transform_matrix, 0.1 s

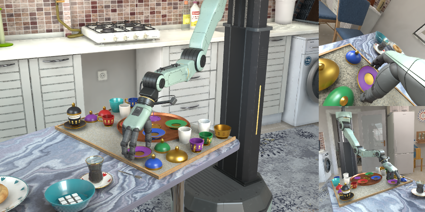R 732 350 34, 1 1 -100, 91 41 2, 96, tips 20 0 150, 31 114 150, 8 115 150, -13 48 78. Base. Camera 1379 1518 671, -50 -80 -33, -85 53 0
matrix: -0.407 0.913 0.014 0.732 0.913 0.407 0.009 0.350 0.003 0.017 -1.000 0.034; gripper: 0.096; thumb: 0.020 0.000 0.150; index: 0.031 0.114 0.150; middle: 0.008 0.115 0.150; ring: -0.013 0.048 0.078
base: 0.000 0.000 0.000

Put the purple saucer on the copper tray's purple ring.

matrix: -0.407 0.913 0.012 0.728 0.913 0.407 0.008 0.348 0.003 0.014 -1.000 0.031; gripper: 0.095; thumb: 0.020 0.000 0.149; index: 0.031 0.110 0.150; middle: 0.008 0.112 0.150; ring: -0.013 0.048 0.081
